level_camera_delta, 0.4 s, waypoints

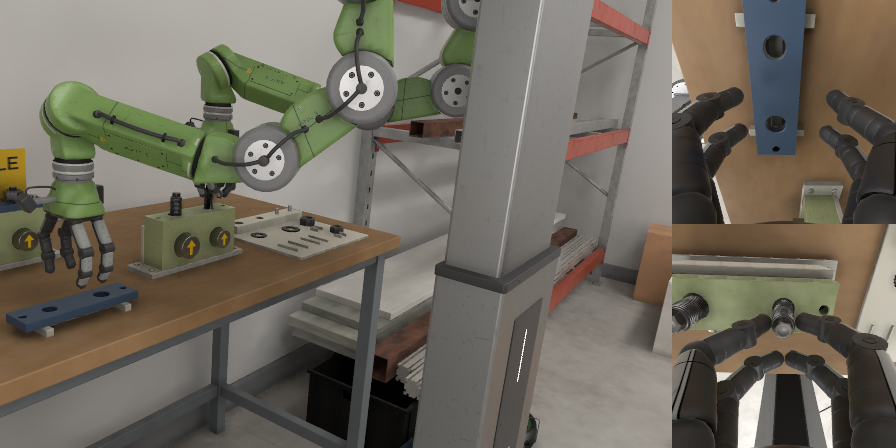R -231 281 1269, 0 100 0, 52 0 86, 19, tips 18 -18 146, 18 18 146, -18 8 143, -18 -8 143. L -391 358 942, 0 100 0, -82 0 57, 70, tips 18 44 147, 18 -42 147, -18 -42 147, -18 43 147. Base. Camera 426, 2 25 97, 100 -9 0

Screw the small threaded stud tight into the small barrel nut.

R502500513500409500499t500500499i500500500m500500500r500500500 L500500500500500500501t500500500i500500500m500500500r500500500 B500500500
